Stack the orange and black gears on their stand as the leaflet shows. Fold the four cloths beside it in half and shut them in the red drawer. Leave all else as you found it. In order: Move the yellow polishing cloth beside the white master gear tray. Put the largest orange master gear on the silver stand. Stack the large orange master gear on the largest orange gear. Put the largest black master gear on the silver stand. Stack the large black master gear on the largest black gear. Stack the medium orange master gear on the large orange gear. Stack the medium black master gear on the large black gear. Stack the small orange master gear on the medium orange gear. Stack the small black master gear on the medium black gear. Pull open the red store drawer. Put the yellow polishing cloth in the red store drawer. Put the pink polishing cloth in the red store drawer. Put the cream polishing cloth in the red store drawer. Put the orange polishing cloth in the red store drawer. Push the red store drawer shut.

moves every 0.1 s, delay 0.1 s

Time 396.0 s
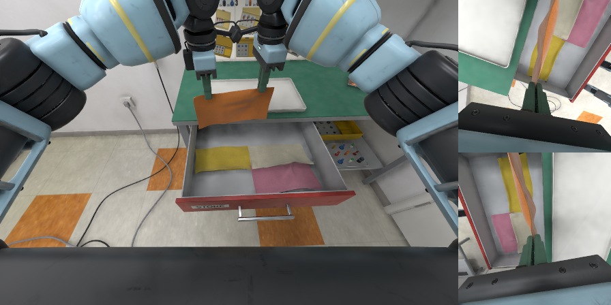C555 R524569357500600500482500598002e572535301 L484568349500600500519500402002e427532299 E500554

R487508476499507500500e510499498 L486509487500507500500
R489510479500506500500e510502498 L488511487500506500500
R492514480500505501500e508507500 L491514486499505500500
R496519482499503500500e509511499 L495518486499503500500
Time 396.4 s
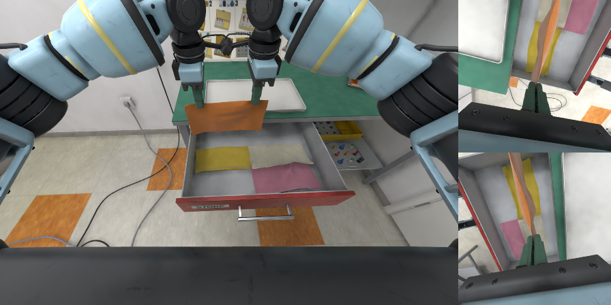C555 R518573347500600501492499600002e577535300 L478572344500600501508501400002e418535298 E500554

R498521485499502500500 L497520487
R499524486 L499524487500501500500
R500524488 L500525487
R501526490 L501526488e492510497
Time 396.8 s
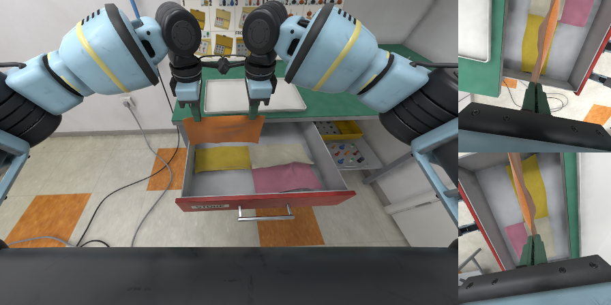C555 R517582340500600500495500600002e581540300 L476580338500600500505500400002e412540297 E500554

R501526491 L500526491e494512497
R500527494 L500526493e496512498
R500527495 L501528495
R500525497 L500525497
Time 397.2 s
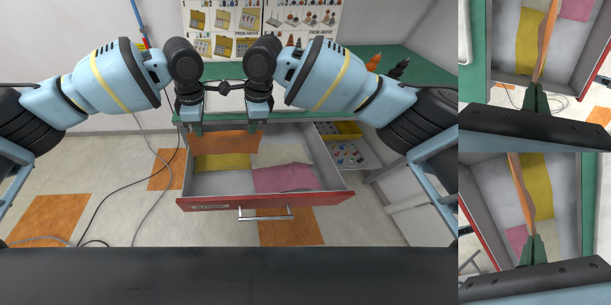C555 R517593336500600500495500600002e584547299 L477592334500600500505500400002e410546296 E500554

R500520499 L500521498
R500516499 L500515499
R500510499 L500510499
R500505499
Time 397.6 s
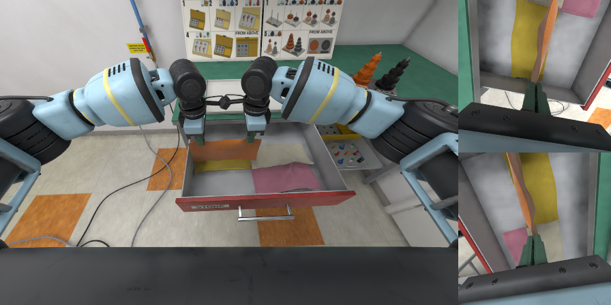C555 R517602335500600500495500600002e585552298 L477601333500600500505500400002e409550295 E500554

L500501500
hold
hold
hold
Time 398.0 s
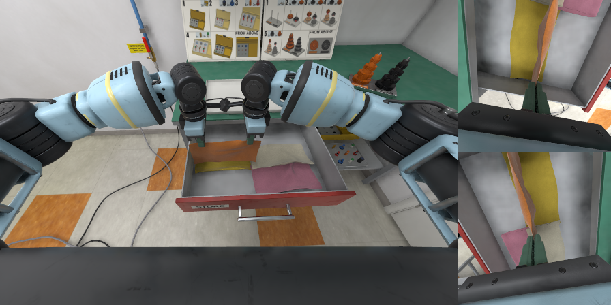C555 R517604335500600500495500600002e585553298 L477602333500600500505500400002e409551295 E500554

hold
R500501500 L500501500
R500503500 L500503499
R500507499 L499507498
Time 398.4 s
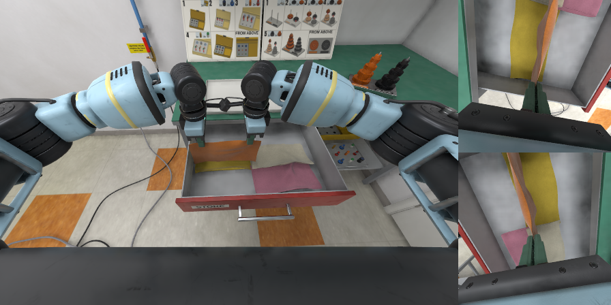C555 R517604335500600500495500600002e585553298 L477602333500600500505500400002e409551295 E500554

R500509497501500501500 L499509497
R500511495 L500511495499500500500
R501512494 L501511493
R500512492 L500512492
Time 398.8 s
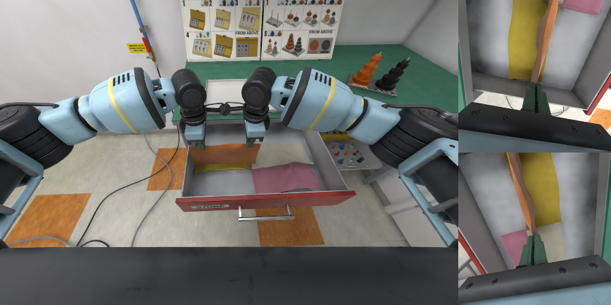C555 R517607334499600501495499600002e586555297 L477606332500600500505500400002e409553294 E500554

R500511492 L500511491
R500511491 L500511490
R501511490 L500510490
R501511490 L501511490
